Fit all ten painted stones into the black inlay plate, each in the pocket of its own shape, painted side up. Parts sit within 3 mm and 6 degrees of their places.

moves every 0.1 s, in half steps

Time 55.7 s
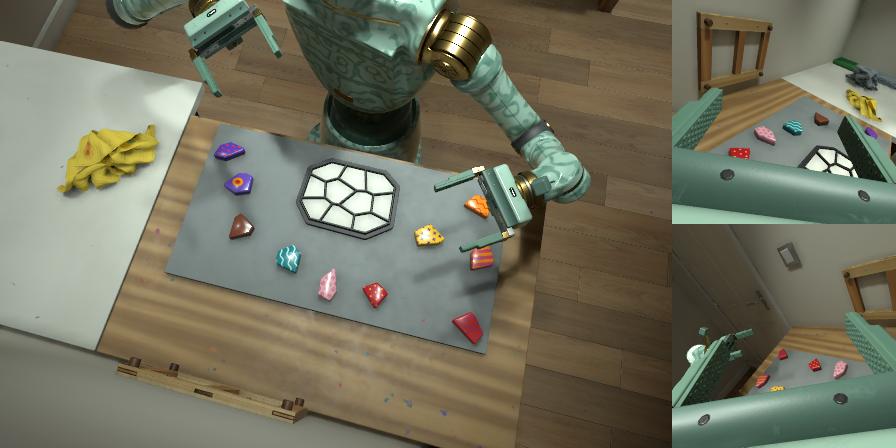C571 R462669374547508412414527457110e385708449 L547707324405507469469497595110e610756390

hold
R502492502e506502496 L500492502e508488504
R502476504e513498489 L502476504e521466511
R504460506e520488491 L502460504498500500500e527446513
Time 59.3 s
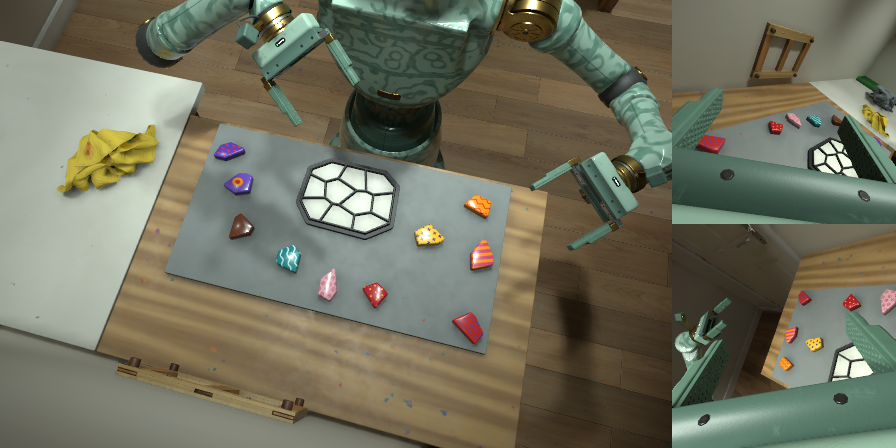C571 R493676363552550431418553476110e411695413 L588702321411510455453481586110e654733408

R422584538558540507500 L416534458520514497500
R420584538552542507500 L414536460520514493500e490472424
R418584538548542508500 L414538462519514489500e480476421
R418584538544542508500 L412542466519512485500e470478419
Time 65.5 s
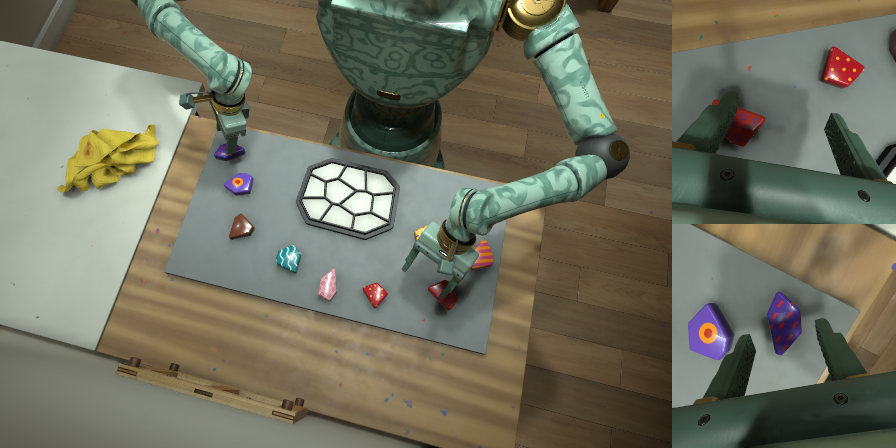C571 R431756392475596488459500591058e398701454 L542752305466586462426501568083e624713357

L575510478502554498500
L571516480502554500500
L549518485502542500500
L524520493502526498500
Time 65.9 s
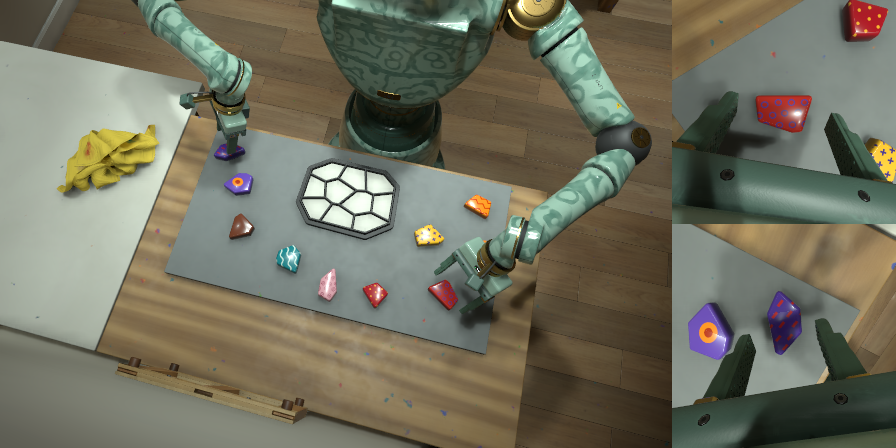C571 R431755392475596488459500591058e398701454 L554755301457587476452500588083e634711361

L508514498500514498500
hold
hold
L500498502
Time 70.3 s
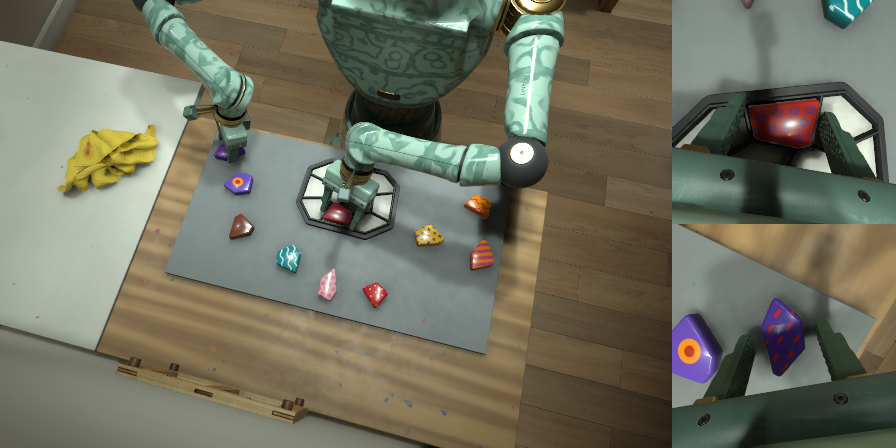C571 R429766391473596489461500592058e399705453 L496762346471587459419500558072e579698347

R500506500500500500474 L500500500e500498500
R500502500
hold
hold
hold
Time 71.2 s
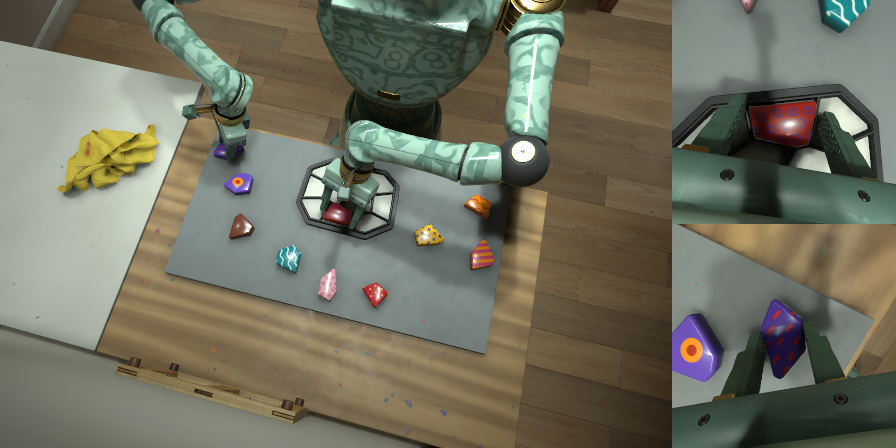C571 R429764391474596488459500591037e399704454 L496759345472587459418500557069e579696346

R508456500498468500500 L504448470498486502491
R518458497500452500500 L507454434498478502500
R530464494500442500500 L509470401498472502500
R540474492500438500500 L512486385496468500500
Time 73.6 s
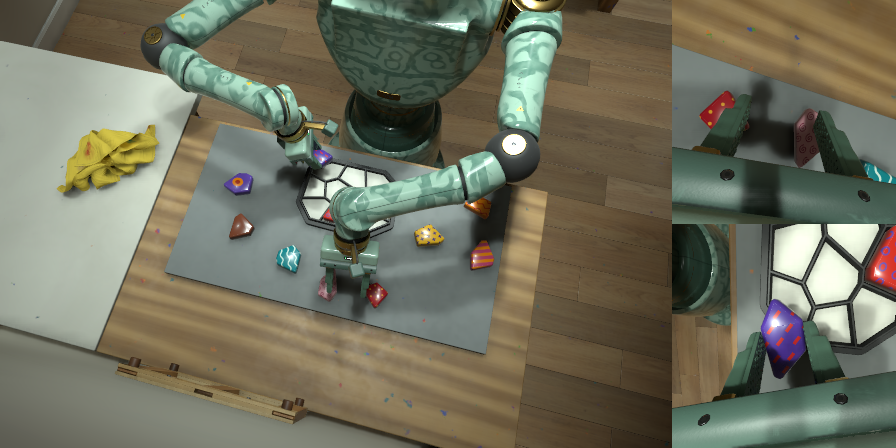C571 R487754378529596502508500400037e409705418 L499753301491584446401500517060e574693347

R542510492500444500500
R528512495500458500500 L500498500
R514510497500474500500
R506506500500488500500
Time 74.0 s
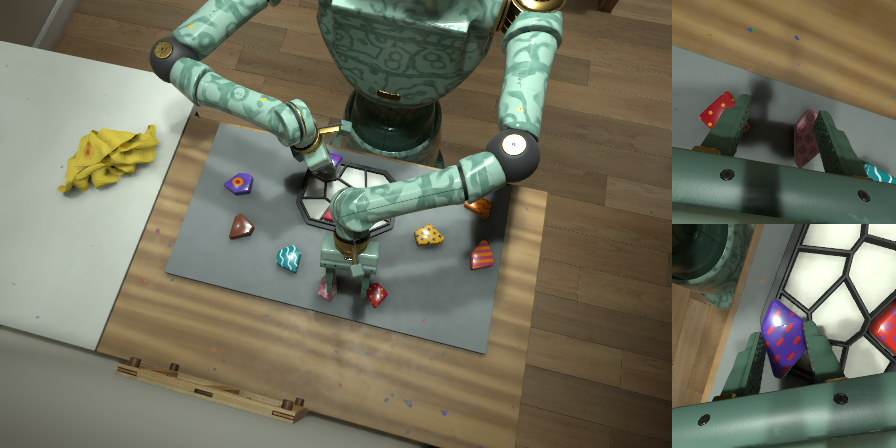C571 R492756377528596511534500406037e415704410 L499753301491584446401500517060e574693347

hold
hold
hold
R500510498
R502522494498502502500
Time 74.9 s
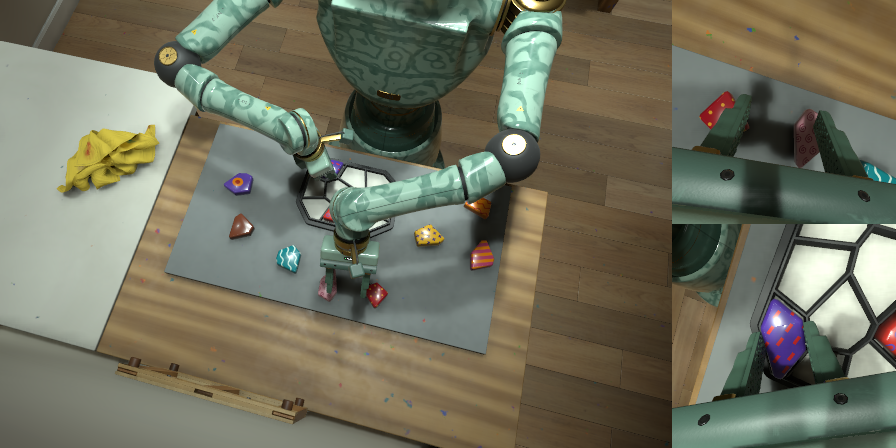C571 R492763376527596510534500406037e416707409 L499753301491584446401500517060e574693347

R500504500500500500507
hold
hold
R500498502
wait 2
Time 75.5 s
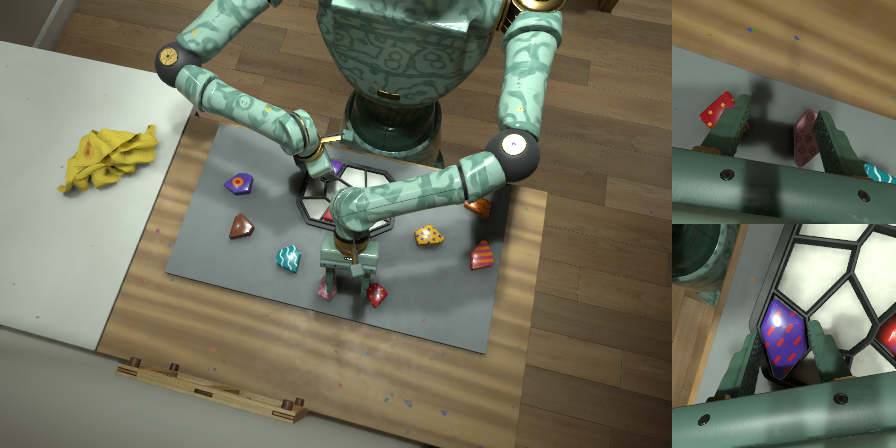C571 R492764376527596510534500406044e416708410 L499753301491584446401500517060e574693347

R500490500 L492498506
R500478500500504500500 L481500513
R492466496500520498500 L465504522502500500500
R481460489500536496525 L457510528
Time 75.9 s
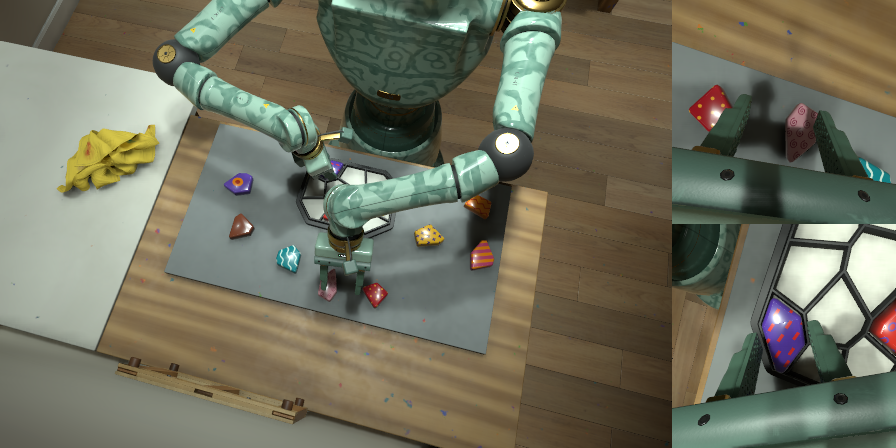C571 R492761376527596509531500405044e415706410 L496753303491584446401500517060e570693348

R467468480502550494500 L469514522
R454478470502558494500 L486518509
R448486467500562494500 L496512502500500502500
R448492467498562494500
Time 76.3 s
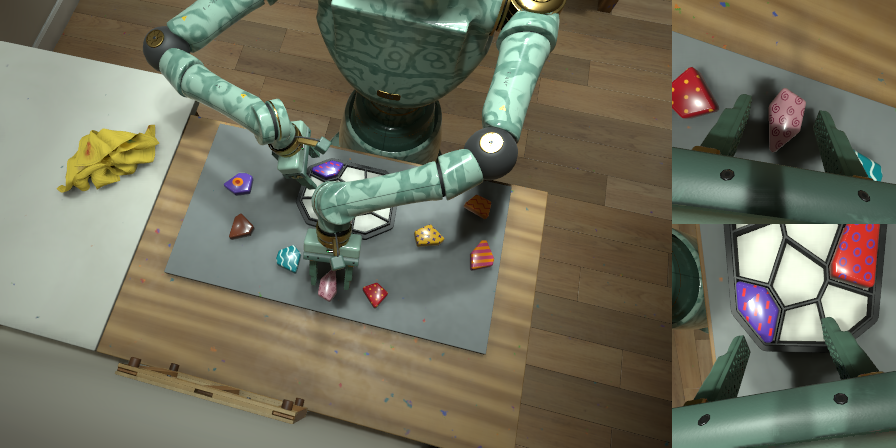C571 R482754369533594496486500401069e409706419 L491757306491585447401500517060e566695350

R448496467498562494500
R446498465498564494500
R446498465496564494500
R448500465496562496500
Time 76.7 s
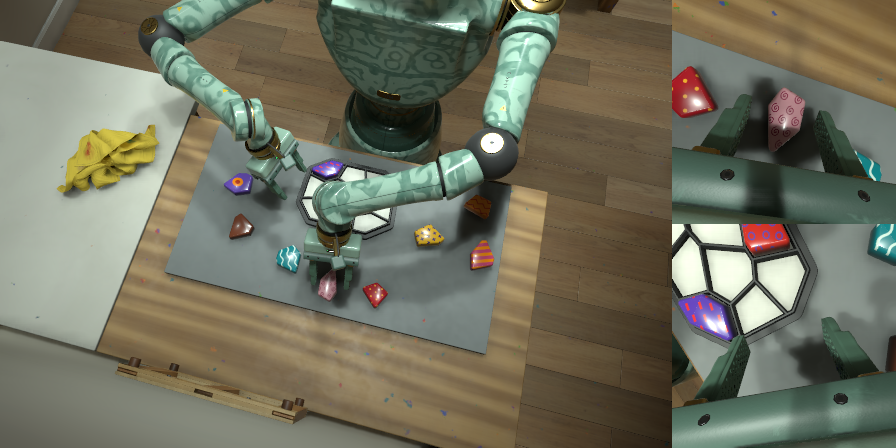C571 R471754361531593478442500419069e405707427 L491757306491584447401499517060e566695350

R448500467496562496500
R448498465494562496500
R446498467494562496500
R446498465494564498500
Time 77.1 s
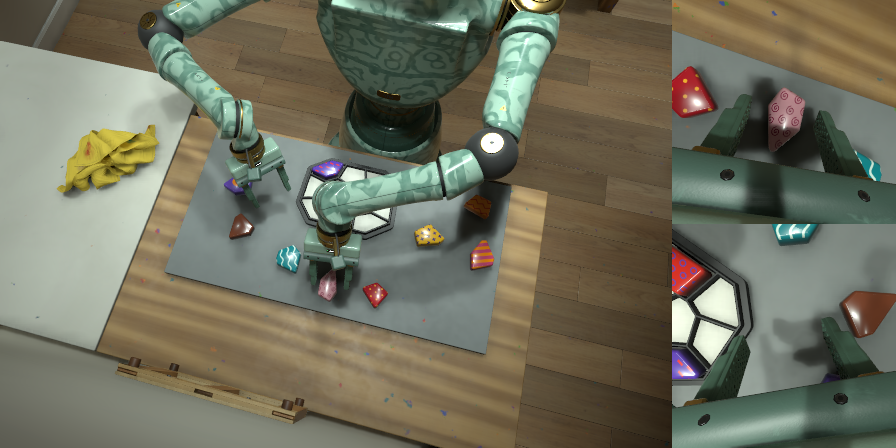C571 R459754354519591463411500454069e404709431 L491757306491584447401499517060e566695350

R448502467494564498500
R448504467494562498500
R450508466494560498500
R454512470494556500500
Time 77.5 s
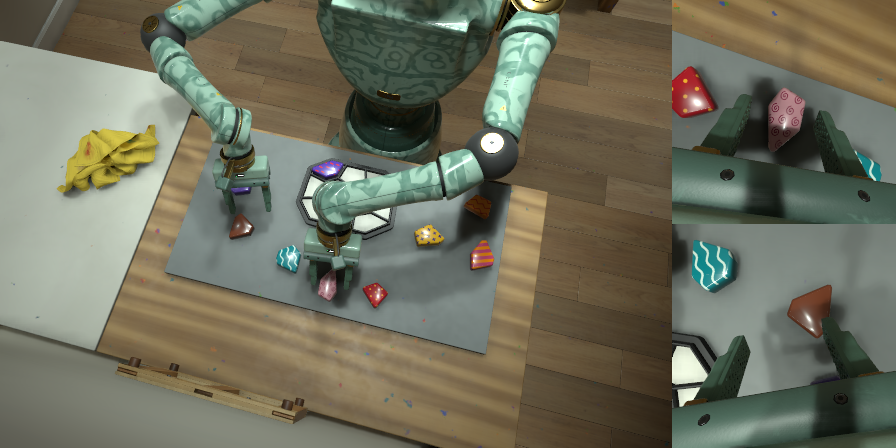C571 R447755346501589455400501500069e405711430 L491757306491584447401499517060e566695350

R469514482496542502500
R486514491496528502500
R496508498
R500502500500504500500
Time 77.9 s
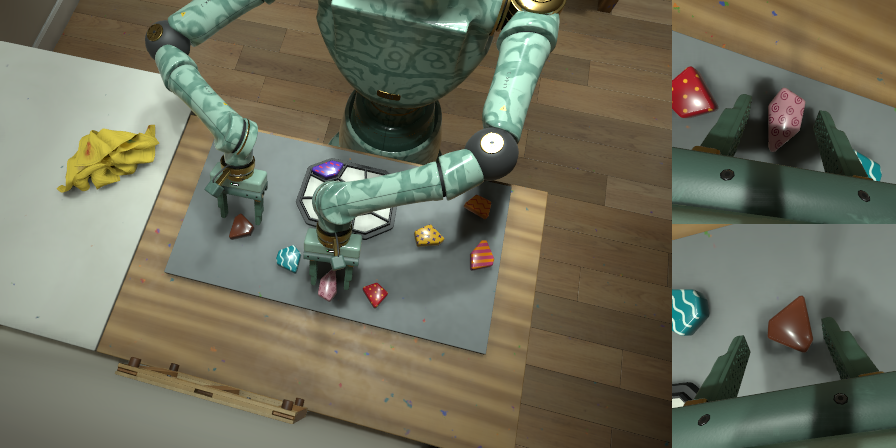C571 R443758343489588454403500523069e407713428 L491757306491584447401499517060e566695350

hold
hold
L496512496500502500500
L494526490
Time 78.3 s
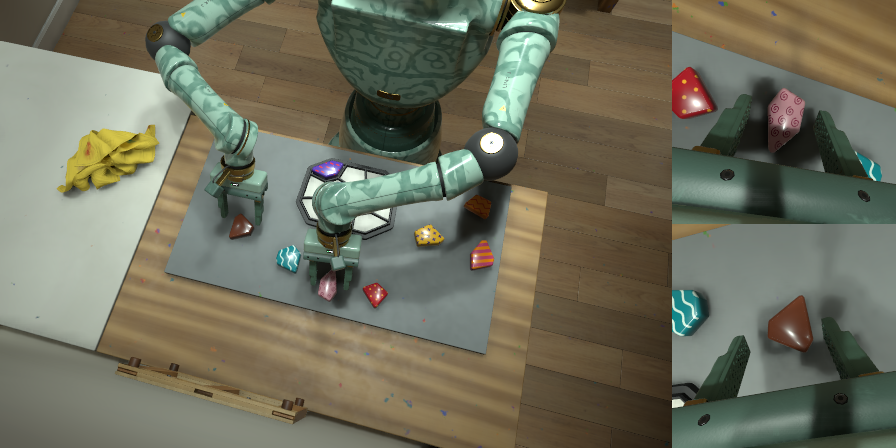C571 R443758343489588454403500523069e407713427 L490758306490585447402499517060e566696350

L492532490500502500500e482514509
L494532494e480506507
L498520496
L500510500498502500474
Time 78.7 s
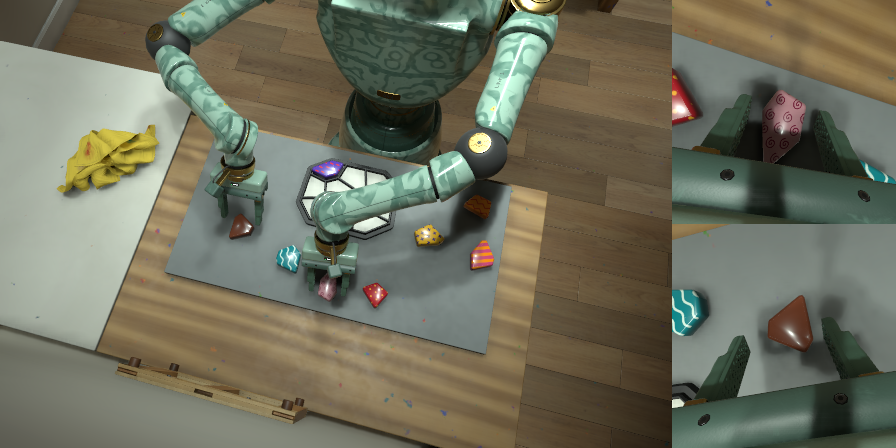C571 R443758343489588454403500523069e407713427 L489764304490585448402500518060e562698351

L500502500
L500500500500500500500
hold
hold
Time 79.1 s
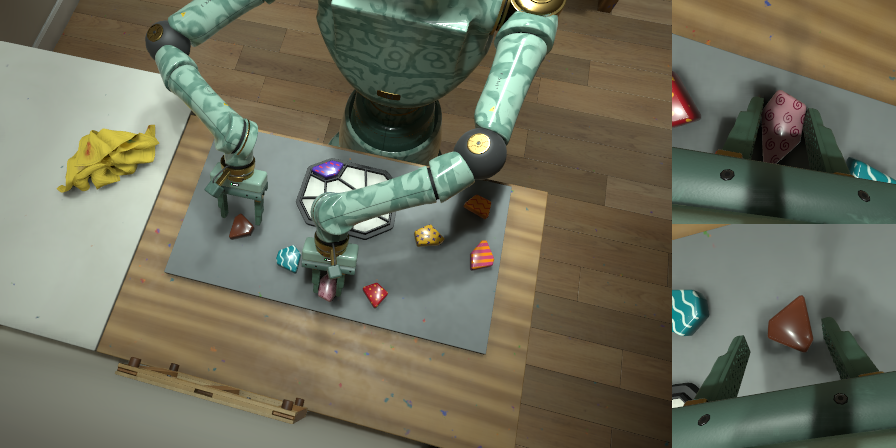C571 R443758343489588454403500523069e407713427 L489765304490584447402500519039e562699351

hold
L502490502
L502478502500502500500
L502462506500512500500
L505452514500524500500
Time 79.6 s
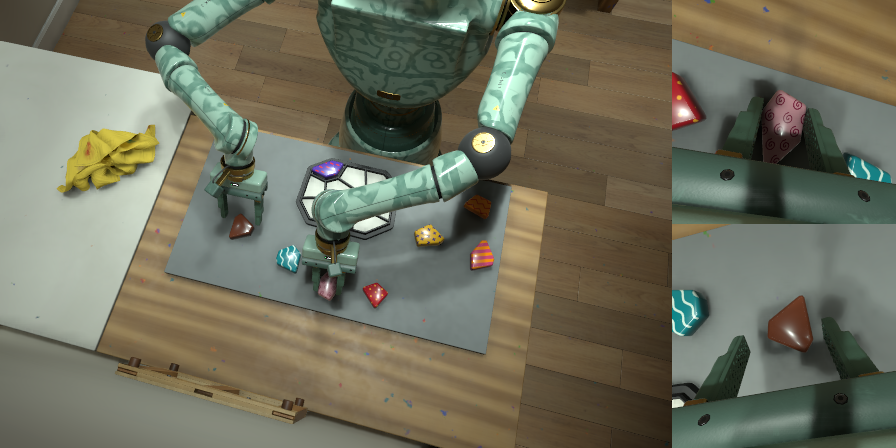C571 R443758343489588454403500523069e407713427 L489761305488584448403500522039e565696350

L516452529500538500500
L527462551502548500500
L533476564502554500500
L534486568500558500500
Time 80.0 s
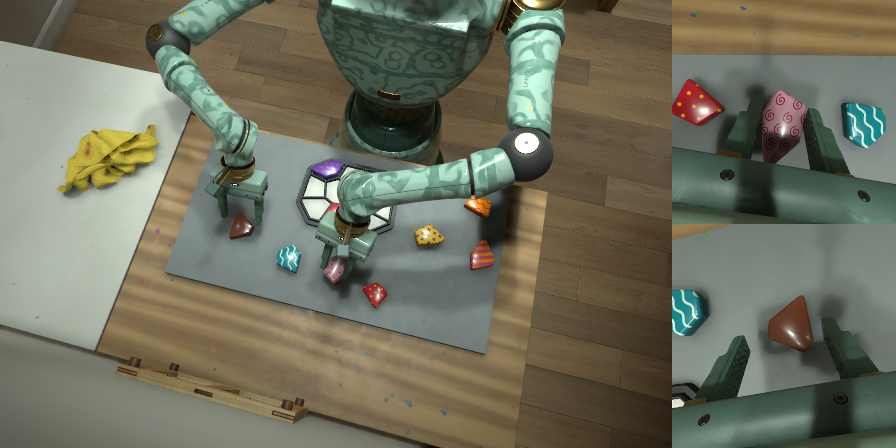C571 R443758343489588454403500523069e407713427 L494753314471584454415500553039e581690346

L534494570500558500500
L536498572502558500500
L538502572502558500500
L536504572502558500500
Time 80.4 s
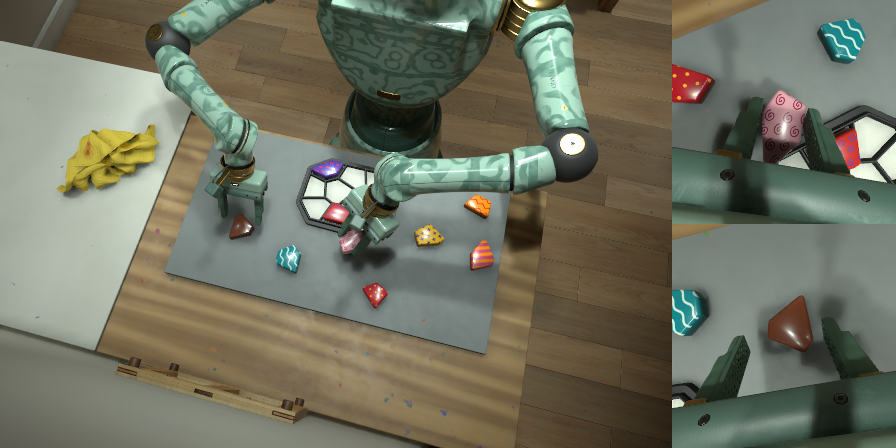C571 R443758343489588454403500523069e407713428 L502752329455584471446500584039e598689345

L534508570502556500500
L531512562500552500500e546496508
L522516545500540500500
L513516525500526500500
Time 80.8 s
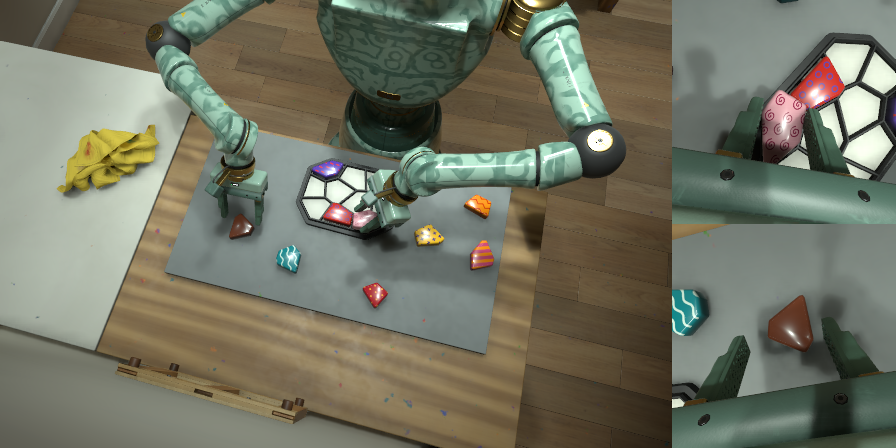C571 R443758343489588454403500523069e407713427 L509754342447584489480501598039e608689347

L507510512502512500500
hold
hold
R498512496 L500510502
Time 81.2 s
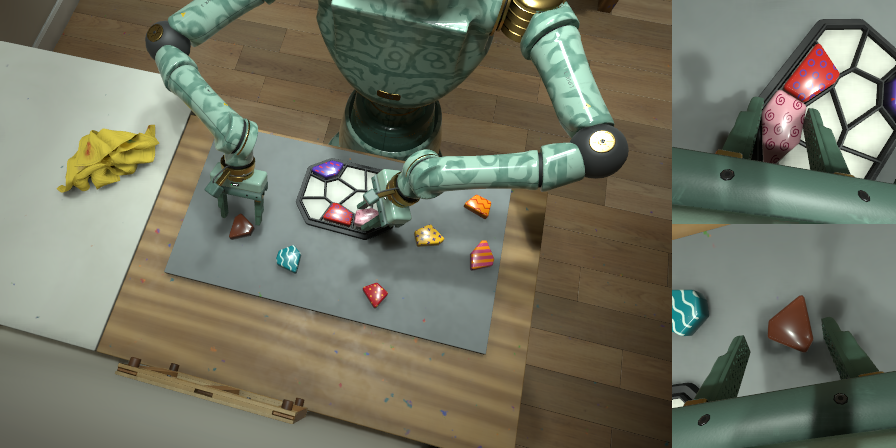C571 R443758343489588454403500523069e407713427 L509755344447584492485500599039e609690347

R495526490500498500500 L502522502498502498500
R495534490 L502528500
R496534494 L500526500500500500500
R498524496 L500518502
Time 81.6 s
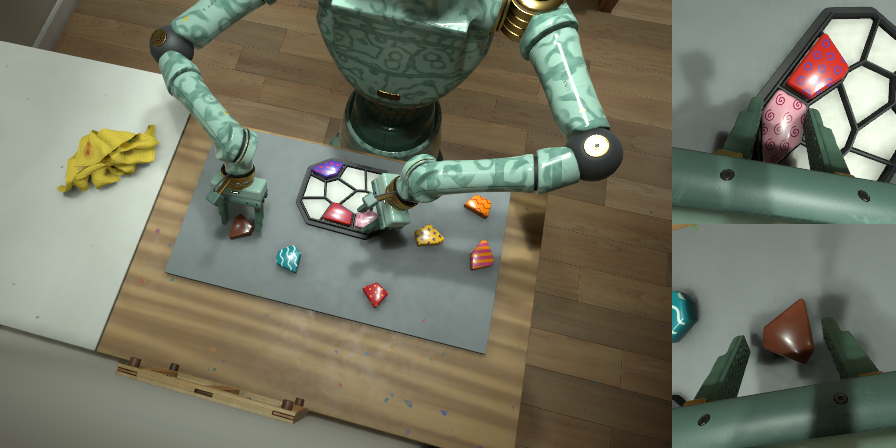C571 R442765341490588454403500522069e408716427 L510761343447585492486500599039e609693347

R500512500500500500475 L500510502500500500510
L500504500500500500507
hold
hold
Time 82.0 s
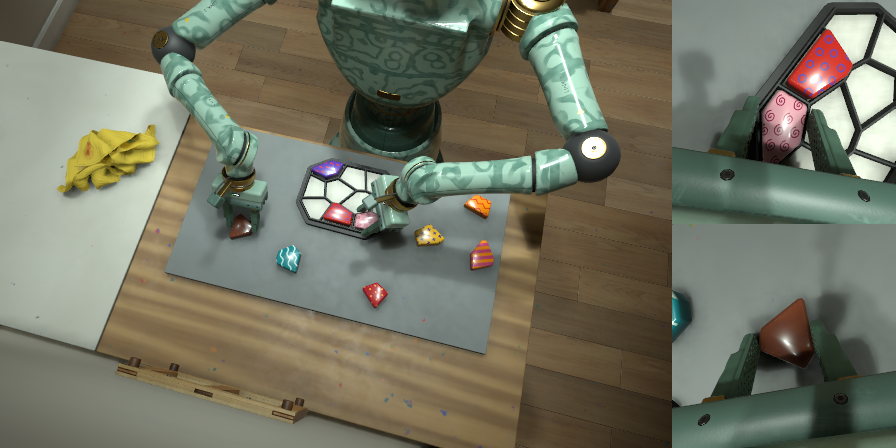C571 R442767341490588454403500522049e409717427 L509762344447585492486500599046e608694347

hold
R500500500500500500495
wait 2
R500490500 L500490500
R500478502500502500500 L504478500500498500500
R506460504498514500500e499478486 L516464497500488498500
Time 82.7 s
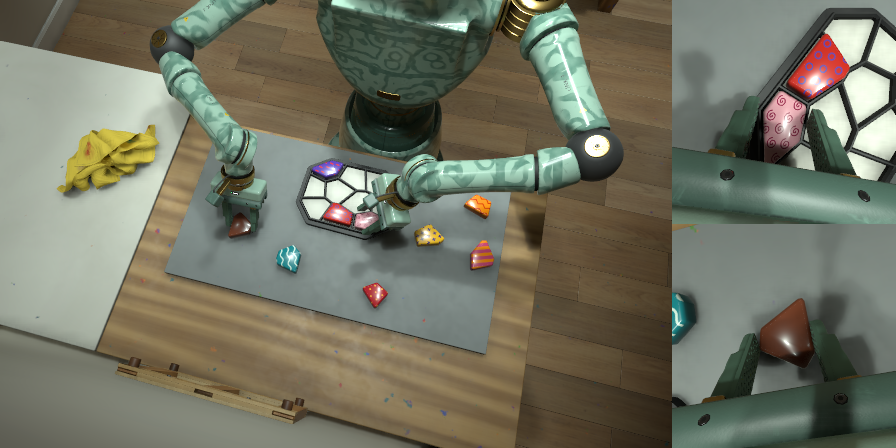C571 R442763341489588454403500524049e408716427 L510759343448585492484500599046e609693347

R516450505498528500500e500462470 L532458492500476496525
R539452510500544500500e511450445 L559466483502462494500
R557464513502556500500e526436423 L583480476504452494500
R569476517502560500500e541428410 L593490471504448494500
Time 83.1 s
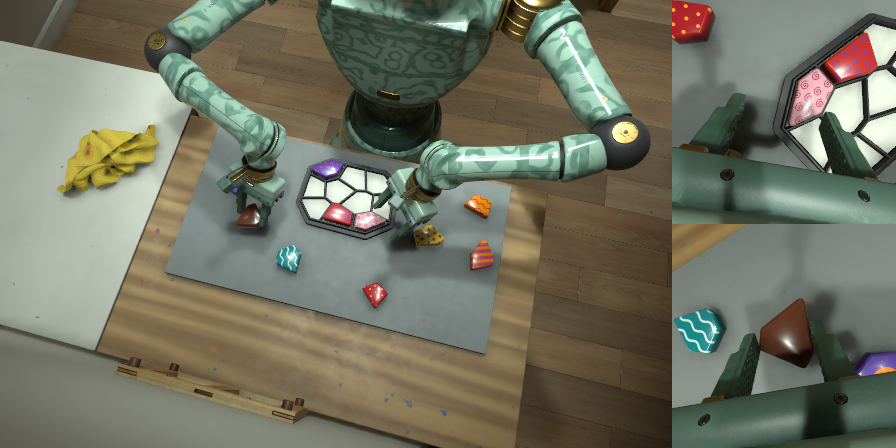C571 R451754343474588461417500556049e411706416 L524753339456587478455500589071e618688350

R573486520500562500500e555434409 L595496471504448492500
R575494522500562500500e570444412 L595498473506448492500
R575498520502562498500e580450418 L595500473506448494500
R575500520502562498500e586458428 L595502471506448494500
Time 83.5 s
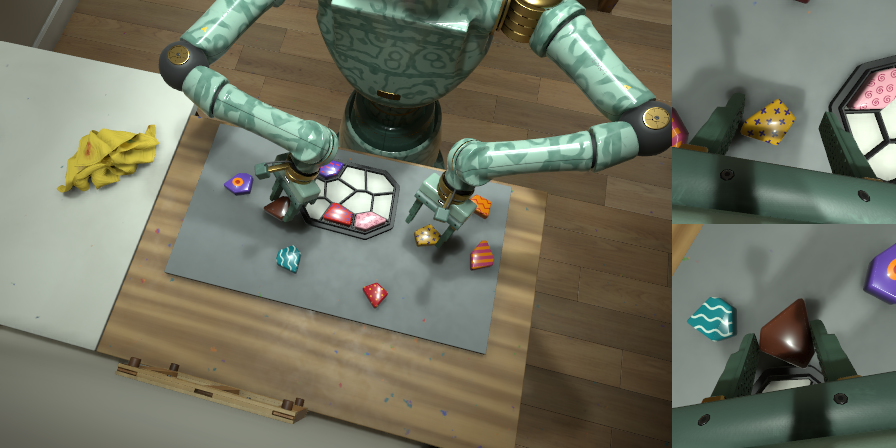C571 R467753347459588477452500588049e425693397 L545753332471590467424500565071e630686356

R575502520500562500500e589466437 L595500471508448494500
R573506520500560500500e587474447 L595500471508450496500
R567510519500556498500e578484460 L595502473508450496500
R547512512500542498500e551500477 L591508473508450496500
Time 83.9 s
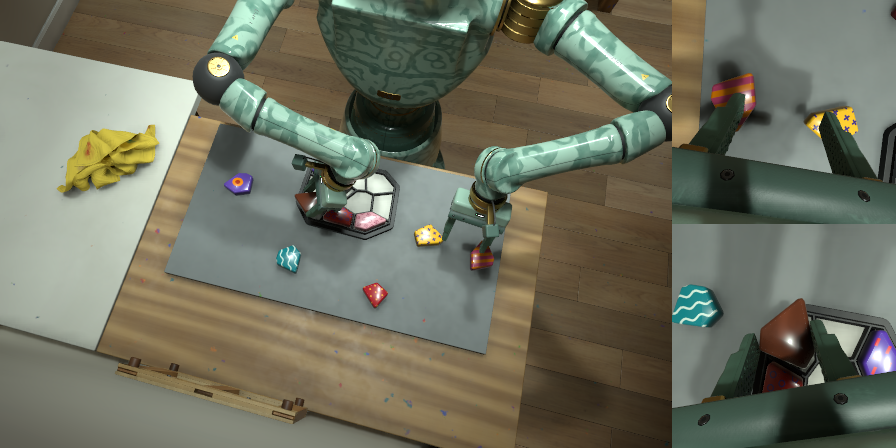C571 R482755351452588497493500600049e444687386 L565753326487592464405499532071e640686362

R524514507500526500500e529512488 L581512476506454496500
R508510504500512500500e512510495 L555518483504466498500
R502504502 L530518490504478498500
R500500502500500498500 L512512497502490498500
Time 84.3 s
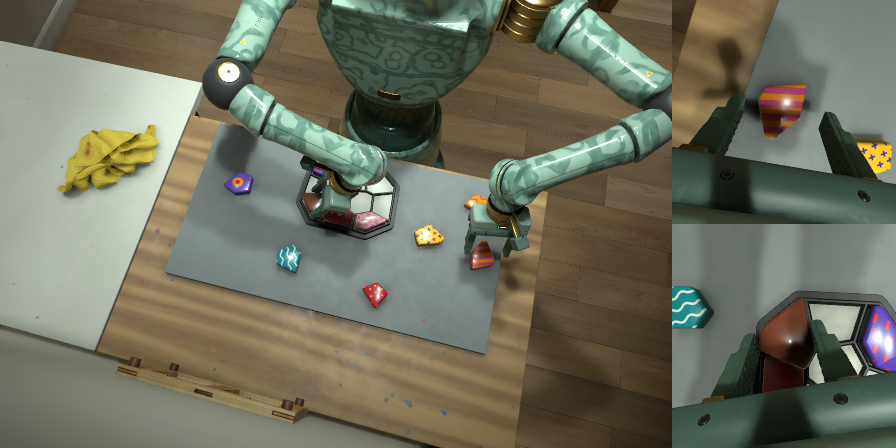C571 R484757352452588501502500600049e448689384 L576757322497594466400500509071e644687366

hold
hold
L500498500500500500500
R500500500 L500502500
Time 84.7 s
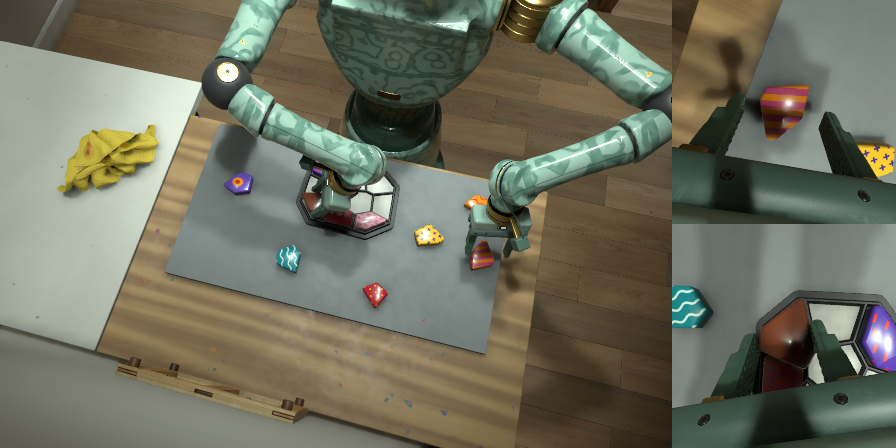C571 R484757352453588501502500600049e448689384 L576757322497594465400500509071e644687366

R500508500 L500512498
R500518500500500502500e506504498 L500524494500502500500
R498524500e508504498 L500532492
R500524500e506506498 L500532494500502502500
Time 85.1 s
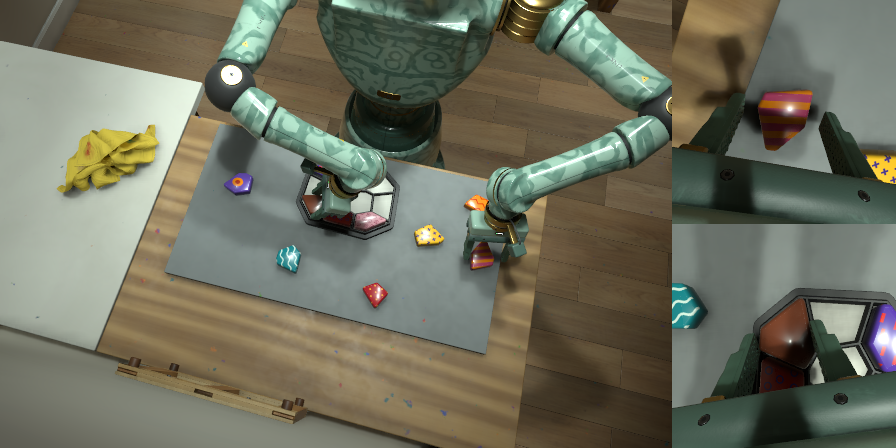C571 R484761352452588501502500600049e449690384 L576762321497594466400500510071e643689365

R500518500e502508500 L500522498
R500510502500500500510e500506500 L500512500500502500474
R500504502500500500507
hold
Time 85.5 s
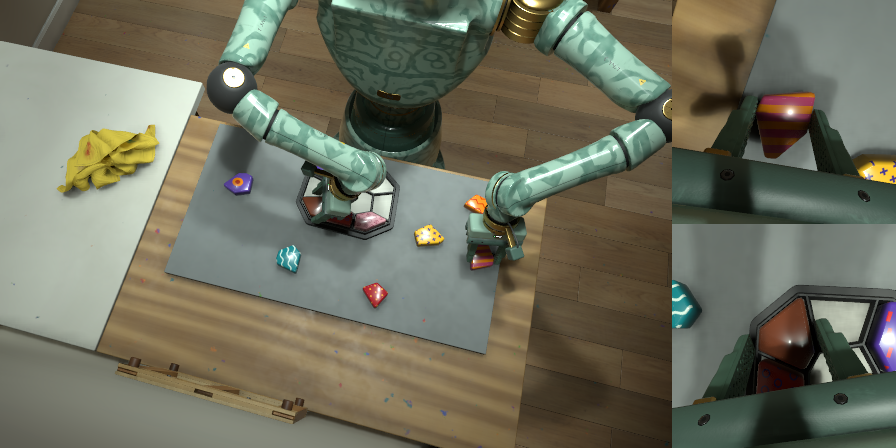C571 R484764352452588501502500600056e450691383 L576766320496594466401500511050e643691364

R500498500
hold
hold
hold
R500490502
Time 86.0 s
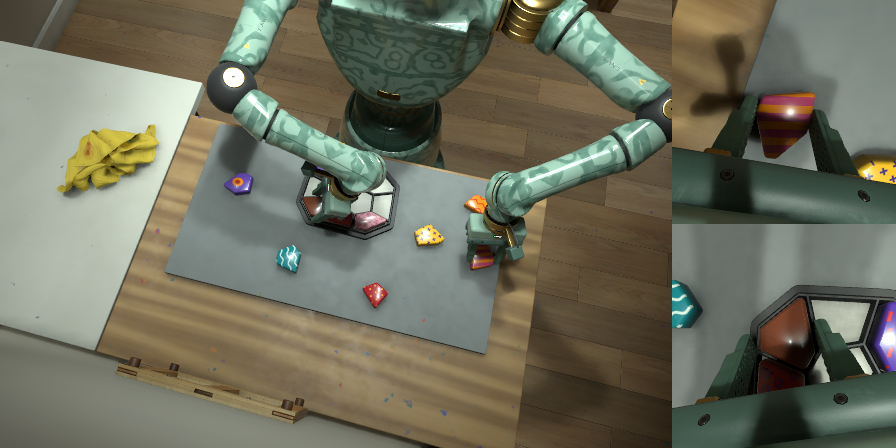C571 R484763352452588501502500600056e450691383 L576766320496594466401500511050e643691364

R500480500500498500500
R506468492500482500500
R511462483500464500507
R521468471500448500500 L500490502
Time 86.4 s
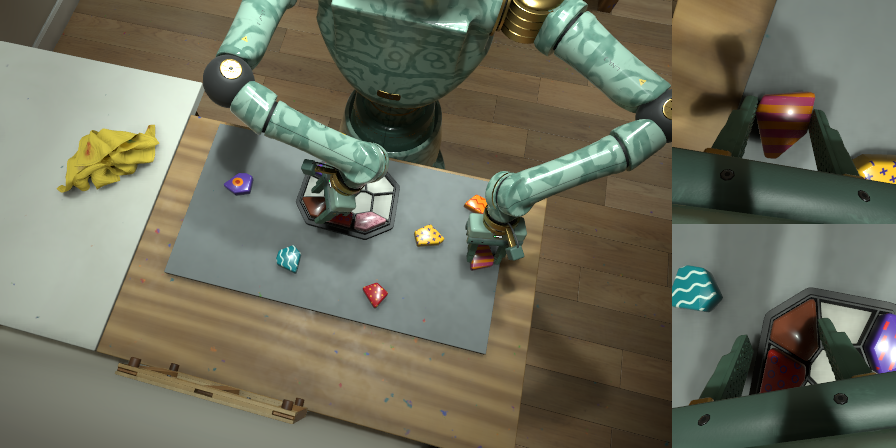C571 R485757349453588492483500599063e449686383 L576765320496594466401500511050e643691364

R528478461500440498500 L498478502500502500500
R532486454500438498500 L494460506500512500500
R534490452498438500500 L485446513500524500500
R534494452498438500500 L461450530500540500500
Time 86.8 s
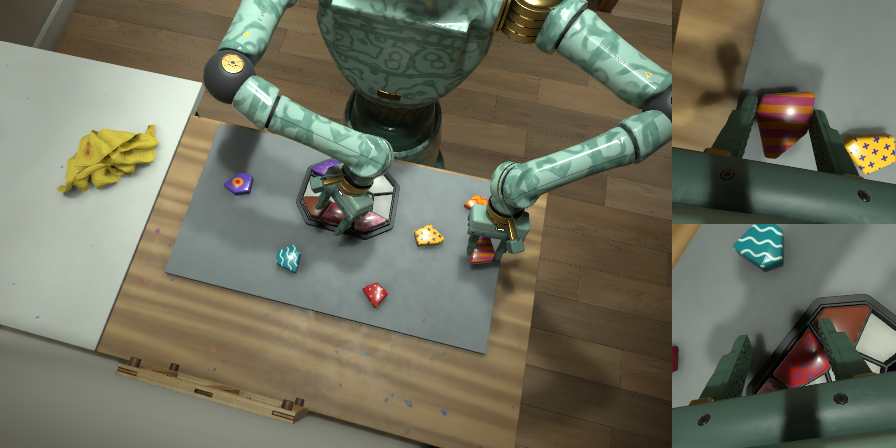C571 R492754339462588472440500580063e451682383 L573756322492594466403500524050e644688366

R534496452500438500500 L440464547500554500500e494480494
R532498452500438498500 L429478558500558500500e485484487
R532498452500436498500 L427490562500560500500e475492481
R534498452500436500500 L425496562500560502500e469498478
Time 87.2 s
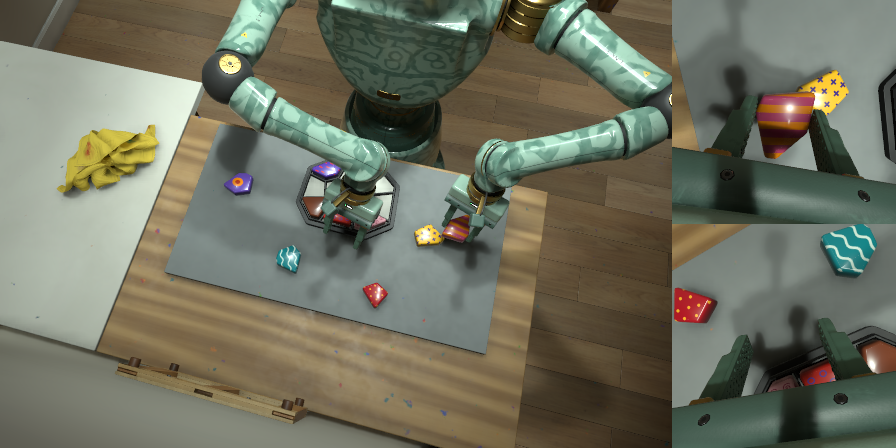C571 R500754328480589458410499543063e450683384 L558752335479594473423501563050e641685363

R534500452498438500500 L425500562502560502500e465496474
R534500452500438498500 L425500560500560500500
R532498452500438498500 L425498560500560500500
R532500452500438498500 L425498562500558502500
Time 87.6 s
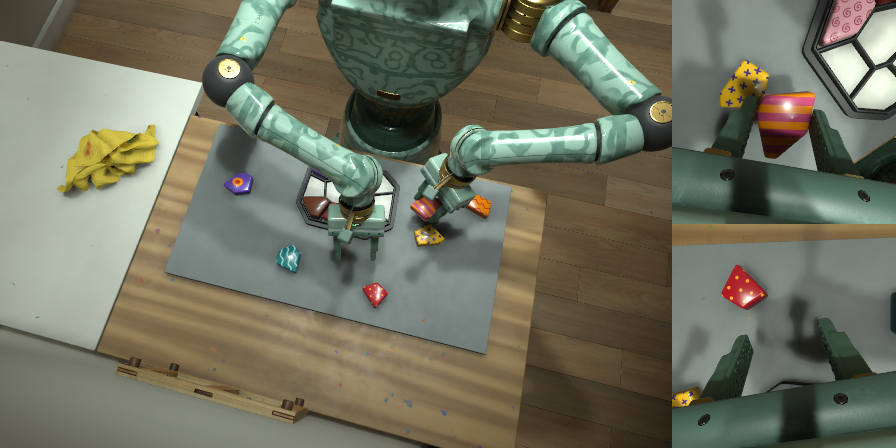C571 R507754318501589454400500497063e449686384 L542752348469594485458501591050e632684357

R532500450500438500500 L425500562500558502500
R532502450500436500500 L425500562500560500500
R532504452500438498500 L425500560502560500500e424492470
R530510456500440498500 L429506558502556500500e423494474
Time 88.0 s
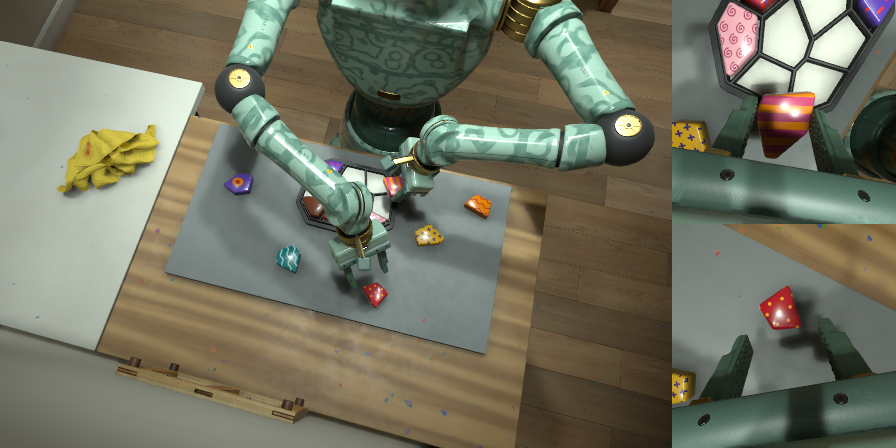C571 R514755307522589460412500452063e453691382 L526753361466594500502500600050e617683350

R528514461500444500500 L437510553500552502500e427502480
R519516473500458500500 L454514538500538502500
R509514488500474500500 L475516521500524502500
R504508496500488500500 L490510508500512500500
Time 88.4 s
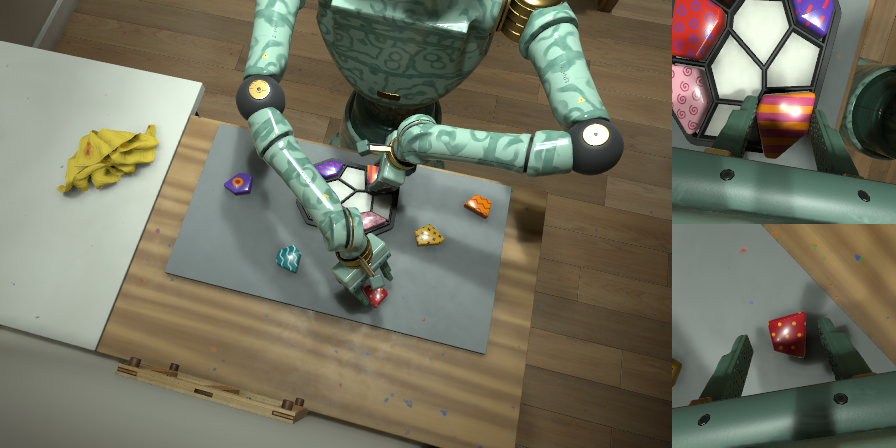C571 R518758302532589468428500430063e462697380 L518756368467594509527500596050e604684346

R502502500
hold
hold
R500514498500498500500 L502510500
R502528496 L502520502
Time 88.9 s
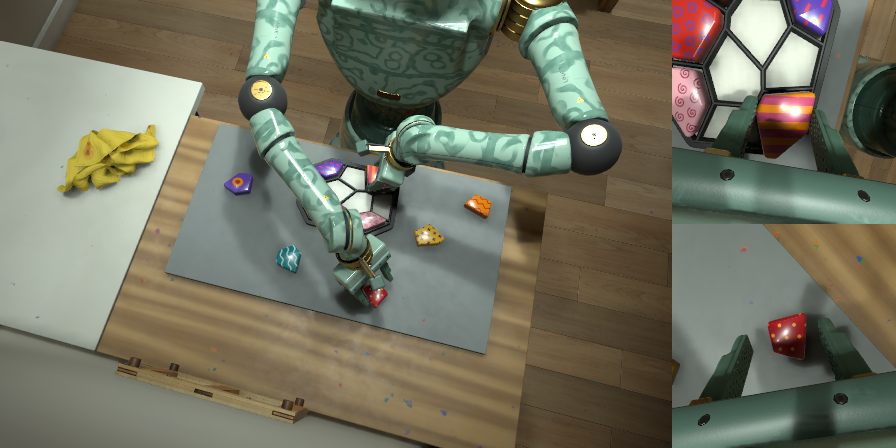C571 R518759301532589468430500429063e464698380 L518757369467594509528500596050e604685346

R504534496500498500500 L502526502
R502532496500498500500 L502526500
R500524500 L502518500
R500512500498500500474 L500510502500502500510
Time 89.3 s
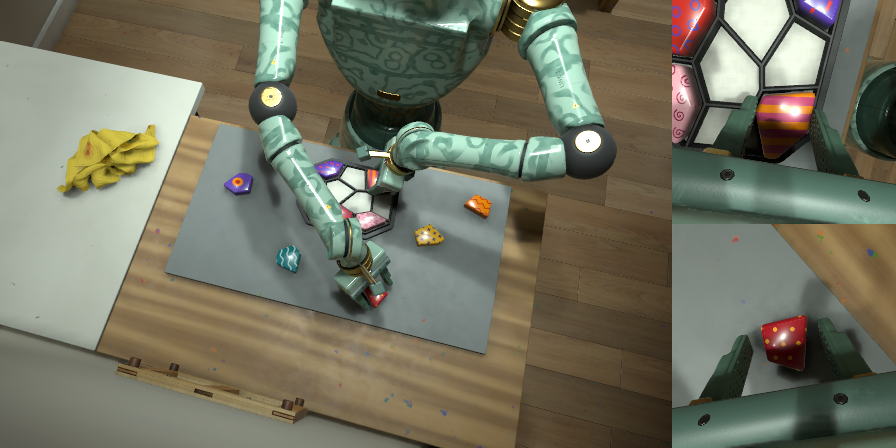C571 R518766301533589469431501428063e467702381 L518762369467594510528500596050e603688346

L500502502500502500507
R500500500500500500500 L500500500500500500500
R500500502
hold
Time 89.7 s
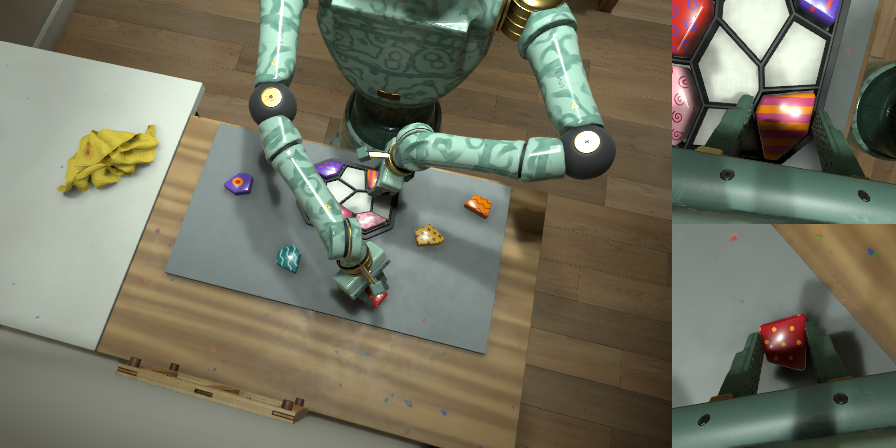C571 R518766300533589468431500428041e467702381 L518763369467594510529500596057e603688346

hold
hold
R500490502 L500488502
R500478502 L504476500
R497460510500506500500 L522462497500504500500
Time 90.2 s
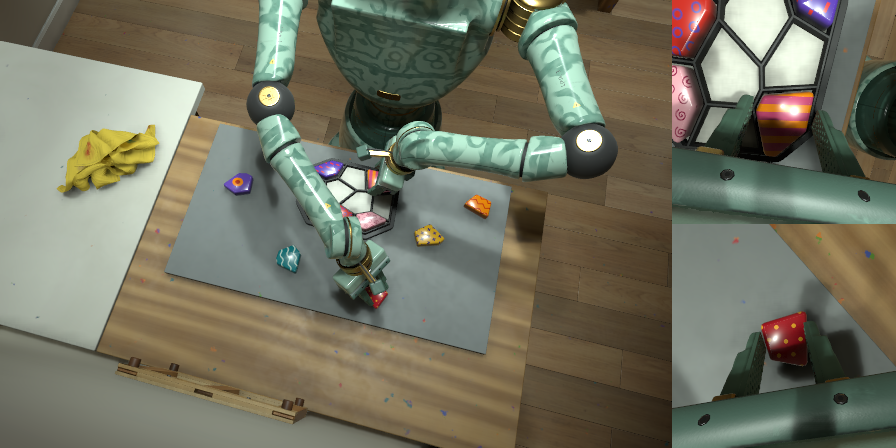C571 R518764301533589469431500428037e466701380 L518761368467594510529500596057e604687346

R489444523500516500500 L544454492500508500503
R484454533500518500500 L550466489500508498500
R489480523 L530488494500504498500
hold
